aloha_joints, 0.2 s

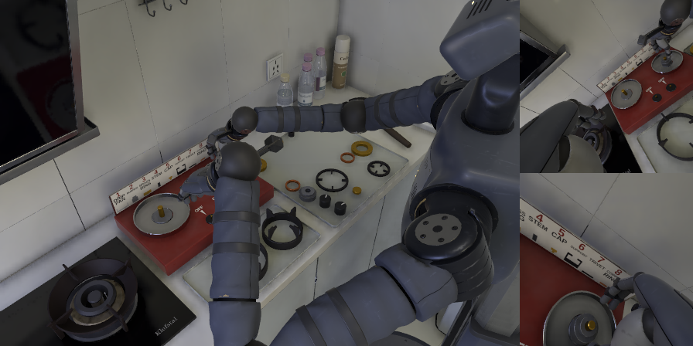R joints 48 24 -47 71 16 -74 59, 688 -229 133, 1 2 -100, 90 -43 1, 52, tips 15 13 124, 24 80 125, 6 80 125, -10 40 66, -21 39 60. L joints 63 46 -46 123 61 -92 38, 494 150 365, 0 0 -100, -91 41 0, 96, tips 15 12 123, 21 -106 124, 4 -106 125, -13 -107 122, -28 -104 102. Torso joints 803. Base. Camera 158 682 1026, 30 -68 -67, -93 -38 -3
[1.098, 0.800, -0.800, 2.155, 1.065, -1.598, 0.666, 1.00, 0.015, 0.012, 0.123, 0.021, -0.106, 0.124, 0.004, -0.106, 0.125, -0.013, -0.107, 0.122, -0.028, -0.104, 0.102, 0.843, 0.415, -0.816, 1.244, 0.284, -1.297, 1.028, 0.54, 0.015, 0.013, 0.124, 0.024, 0.080, 0.125, 0.006, 0.080, 0.125, -0.010, 0.040, 0.066, -0.021, 0.039, 0.060, 0.803, 0.000, 0.000, 0.000]

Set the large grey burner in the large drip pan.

[1.095, 0.805, -0.797, 2.155, 1.068, -1.594, 0.663, 1.00, 0.015, 0.012, 0.123, 0.021, -0.106, 0.124, 0.004, -0.106, 0.125, -0.013, -0.107, 0.122, -0.028, -0.104, 0.102, 0.844, 0.412, -0.818, 1.244, 0.281, -1.299, 1.029, 0.54, 0.015, 0.013, 0.124, 0.024, 0.080, 0.125, 0.006, 0.080, 0.125, -0.010, 0.040, 0.066, -0.021, 0.039, 0.060, 0.803, 0.000, 0.000, 0.017]
